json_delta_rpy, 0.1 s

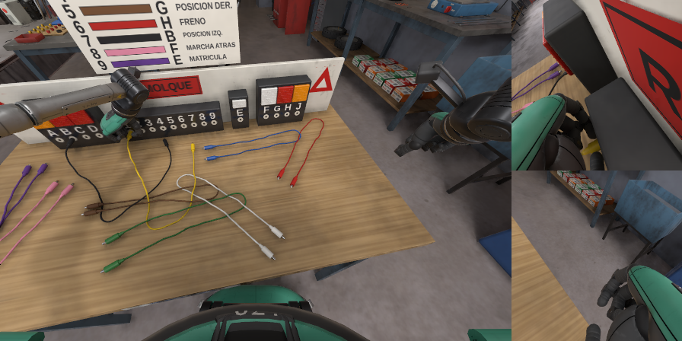R 440 -351 140, 20 17 -97, 64 -77 0, 13, tips 17 27 106, 17 67 107, 6 43 74, -10 40 66, -21 39 60. L 592 421 34, 16 4 -99, 18 -98 -1, 8, tips 15 -31 106, 18 -62 108, 6 -45 63, -10 -43 56, -22 -41 51. Base. Head 0 46. Camera 128 0 451, 61 0 -79, 0 -100 0

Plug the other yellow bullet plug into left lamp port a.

{"left": {"thumb": {"thumb_x": 1.5, "thumb_y": -0.6, "thumb_z": -0.1}, "middle": {"middle_x": 0.0, "middle_y": 1.0, "middle_z": 3.1}, "ring": {"ring_x": 0.0, "ring_y": 0.5, "ring_z": 1.6}, "little": {"little_x": 0.0, "little_y": 0.5, "little_z": 1.1}}}
